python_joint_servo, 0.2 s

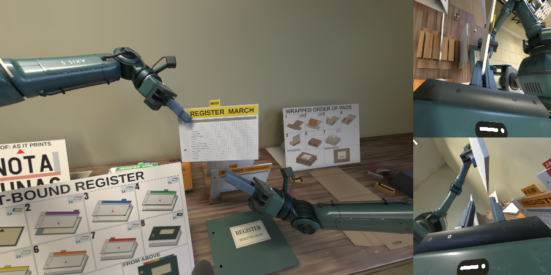R joints 80 62 -120 126 65 48 -150, 373 -69 207, 34 87 35, 84 -12 -52, 34. L joints 117 33 -107 76 -16 78 -48, 467 45 338, -32 -74 -60, -92 8 39, 5. Torso joints 345. Base. Camera 119 -2 494, 84 -2 -54, -2 -100 0
right.servo_j([1.396, 1.083, -2.097, 2.193, 1.134, 0.837, -2.618])
right.gripper.move(0.034)
left.servo_j([2.039, 0.569, -1.873, 1.331, -0.286, 1.363, -0.835])
left.gripper.move(0.005)
torso.move(0.345)
base.move(0.000, 0.000, 0.000)

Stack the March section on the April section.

right.servo_j([1.355, 1.105, -2.107, 2.144, 1.025, 0.939, -2.620])
left.servo_j([2.034, 0.595, -1.874, 1.391, -0.287, 1.364, -0.827])
left.gripper.move(0.000)
